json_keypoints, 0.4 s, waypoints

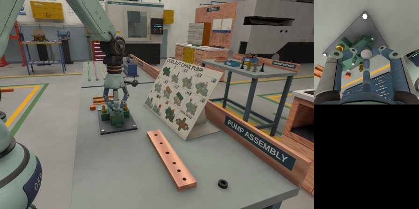R 346 203 96, -1 0 -100, -93 -38 1, 32, tips 0 -24 146, 21 12 146, -21 12 147. Base. Camera 263 -536 409, 32 87 -38, 94 -33 2
{"arm": {"points": [346.8, 203.4, 216.0, 370.2, 213.1, 95.8, 321.6, 193.2, 96.2], "thumb": [0.0, -24.2, 146.3], "index": [20.6, 12.4, 146.3], "middle": [-21.3, 12.0, 146.5]}, "base": [0.0, 0.0, 0.000]}

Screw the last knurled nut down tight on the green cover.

{"arm": {"points": [347.3, 203.2, 216.1, 367.9, 206.4, 95.9, 324.9, 200.1, 96.2], "thumb": [0.0, -20.2, 146.3], "index": [16.3, 10.1, 146.3], "middle": [-17.3, 10.0, 146.5]}, "base": [0.1, 0.1, 0.000]}
